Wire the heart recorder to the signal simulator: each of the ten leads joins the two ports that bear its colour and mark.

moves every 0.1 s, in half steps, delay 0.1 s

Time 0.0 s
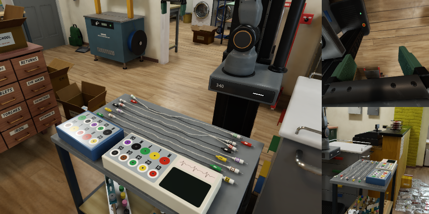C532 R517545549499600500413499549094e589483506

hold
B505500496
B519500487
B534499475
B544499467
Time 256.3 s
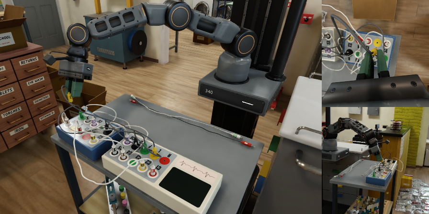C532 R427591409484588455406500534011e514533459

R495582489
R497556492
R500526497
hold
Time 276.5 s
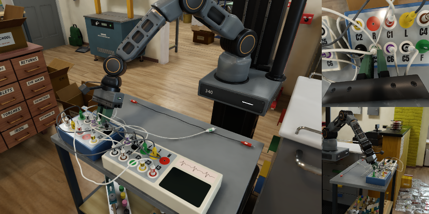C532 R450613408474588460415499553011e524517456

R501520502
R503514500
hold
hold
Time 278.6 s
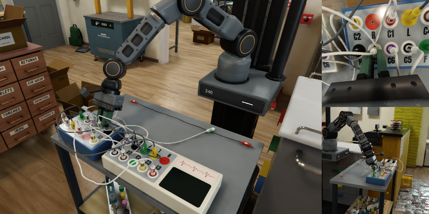C532 R450615408475588460415500553015e523519456

R500500500
hold
R503480505502500499500
R510444515508500497500
R513412522516500491500
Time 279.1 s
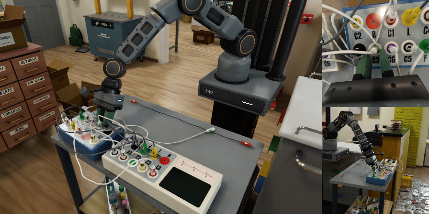C532 R450614408476589461415500553021e524518456

R516398526524500486500
R522398528529502482500
R538402530532502480500
R559422525534506479500
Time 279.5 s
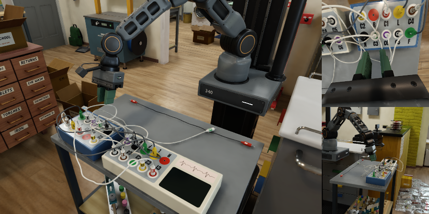C532 R454593413484596475415500553021e531508458

R580456517532510480500
R593490511531514478500
R598512507530516477500
R596526504528516478500
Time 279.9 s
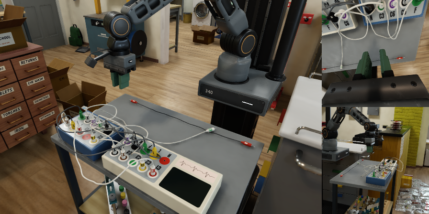C532 R470583418498600498419500558021e539501458

R595532500527516476500
R594534498527516476500
R592534499526516474500
R592534499526516474500
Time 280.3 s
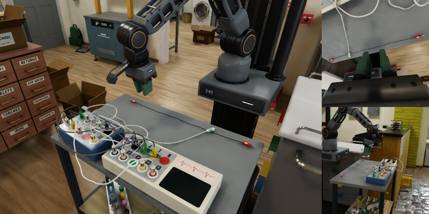C532 R490589418516597518426500568021e543501453

R592534499525516473500
R591532498524518471500
R589534499522518472500
R588534497522516472500
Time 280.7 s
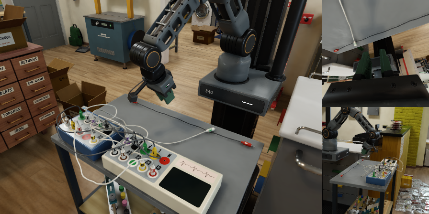C532 R510596418537587532435500576021e543503448

R588534497521516471500
R587536498518516470500
R585540499518516470500
R584544498518518470500
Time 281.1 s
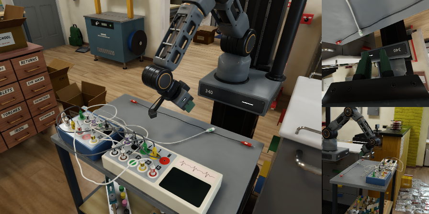C532 R529604417558571539445500584021e542509441

R581550497515518470500
R569558498513516474500
R550566499509512481500
R530556498504506488500
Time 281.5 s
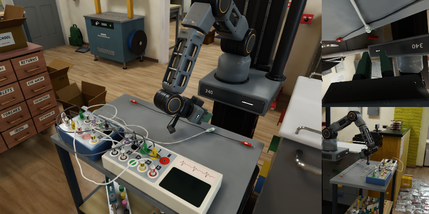C532 R545613417575554538455500589021e539518434

R514528500
R503506500500502500500
hold
hold
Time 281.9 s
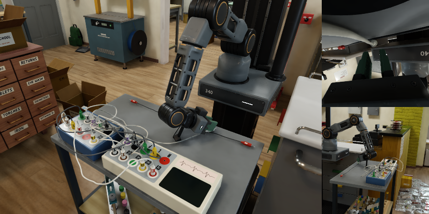C532 R551622417580547537458500591021e538525430

hold
R502506503
R502514506
R501522504
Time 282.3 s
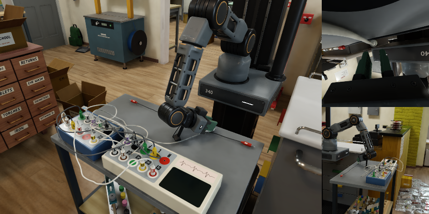C532 R551623417580547536459500591021e538525430

R501526502
R500520500
R500512500
R500506500
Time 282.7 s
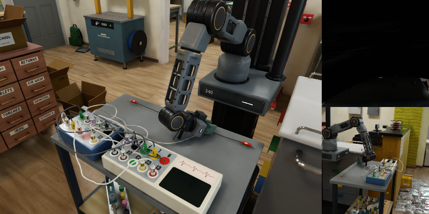C532 R551627418580547537459500591021e536528429

hold
hold
R500498500
R500494500
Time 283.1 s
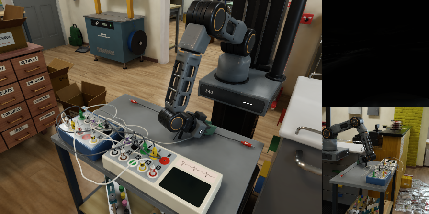C532 R551628418580547537459500591021e536529429

R500494500
hold
hold
hold
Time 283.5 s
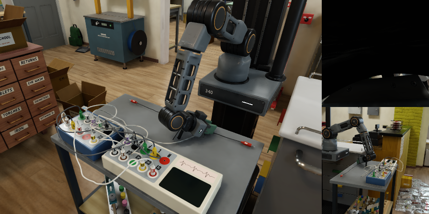C532 R551627418580547537459500591021e536528429

R500500500500500500487
hold
hold
hold
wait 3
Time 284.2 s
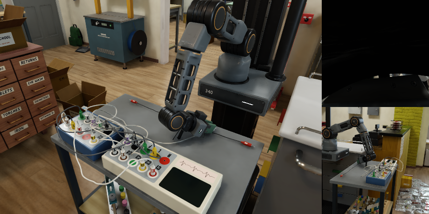C532 R551627418580547537459500591011e536528429

hold
R503480505498500501496
R510446515498500504504
R514418520496500508500
R514404520493498515500
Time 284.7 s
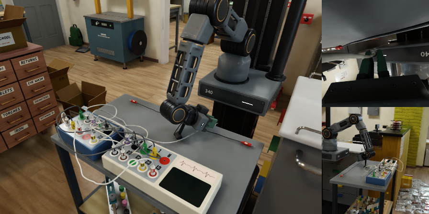C532 R552619420579550536459500591011e538522432

R508398514492498520500
R496396505490498524500
R479400490488498528500
R459410473488500528500
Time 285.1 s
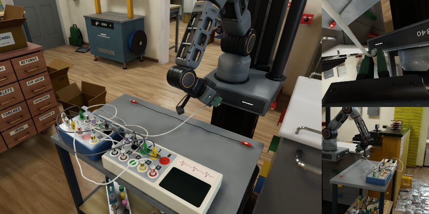C532 R552597422569565532458500591011e550501444

R442426455486500529500
R427446441486498532500
R420462431486498532500
R415476427484500533500
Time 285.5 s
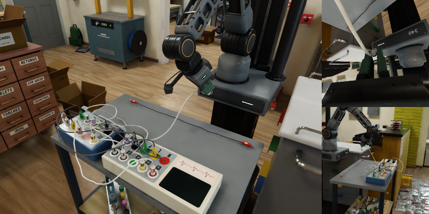C532 R539583411552582525457500590011e558493453

R414484426482500534500
R413488424484498536500
R412488423484498536500
R412490423482500534500
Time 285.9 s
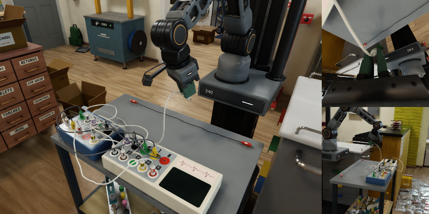C532 R521578395530594515457500590011e555496449

R413492424482500534500
R413492424482498537500
R413502424482498537500
R414518426482500534500
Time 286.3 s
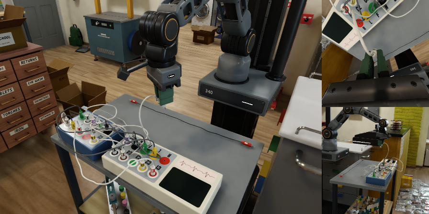C532 R502576379504600502456500590011e551502443

R424544436482498534500
R441574451482498534500
R461596469485500530500
R479608483488500525500
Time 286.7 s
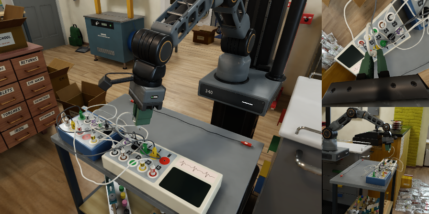C532 R488587367480597490456500590011e547510436

R487604492491498519500
R492590496495498511500
R494564499498500504500
R497532500
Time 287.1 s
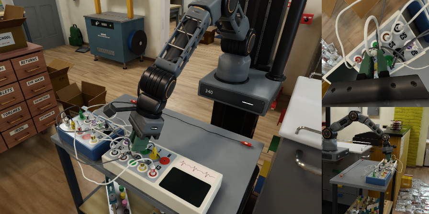C532 R485607365469594485455500589011e544516432

hold
hold
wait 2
R502508503494500512500
R505514504489500522500
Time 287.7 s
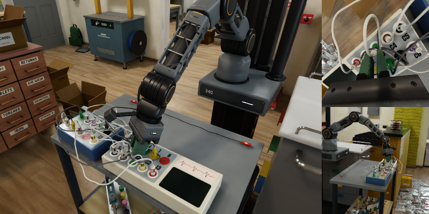C532 R484609365469594484455500589011e544518431

R506514501491500516500
R497512500
R478508500
R465504502
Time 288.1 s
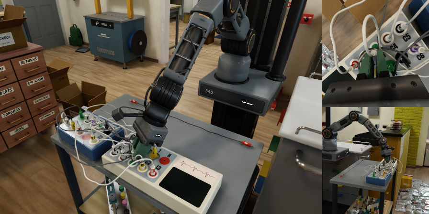C532 R485611365460589479455500590011e545516431

R470502499
R483502493
R494500485
R504500485
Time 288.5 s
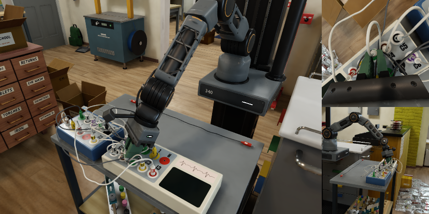C532 R479612365460589480455501590011e542519430

R515500497
R522498511
R521498512
R516498506
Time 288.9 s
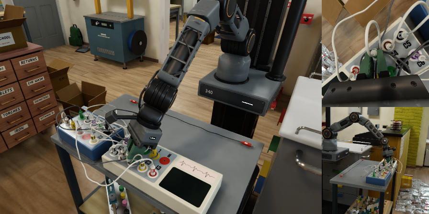C532 R482611364460589480455500590011e544518430

R509500503
hold
hold
hold
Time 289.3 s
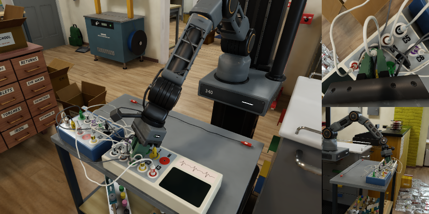C532 R484611365460589479455500590011e545517431

R499504498
R499508498
R500512500
R500512500
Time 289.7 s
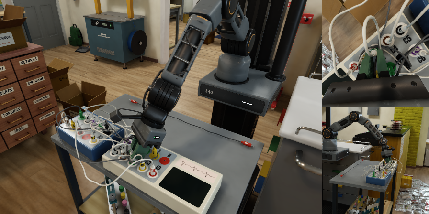C532 R484612365460589479455500590011e545517430

R501516502
R501522502
hold
hold
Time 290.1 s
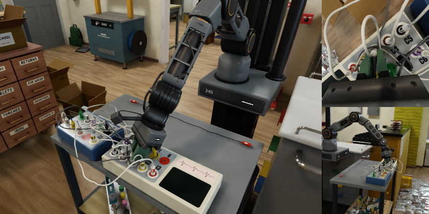C532 R484614365459589479455501590011e544518430

hold
R502524503502500496490
R503534505504500495500
R503546505507500493500
R505554507509500491500
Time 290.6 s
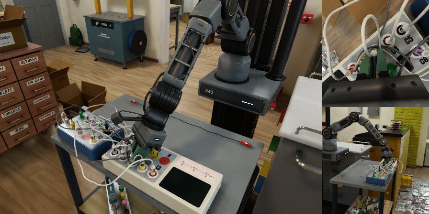C532 R484614365458588478455501589011e544519430

R505546507
R505542507
R502522503504500495500
R501504502502500496500
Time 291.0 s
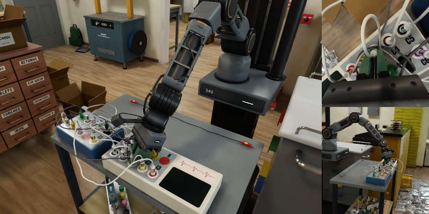C532 R484616365459589479455500589011e544520429

R500498500500500497500
hold
hold
hold
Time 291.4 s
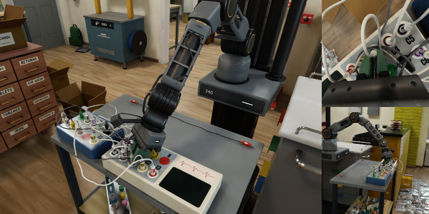C532 R484616365460589479455500589011e544519430

R502498499500500500511
hold
hold
hold
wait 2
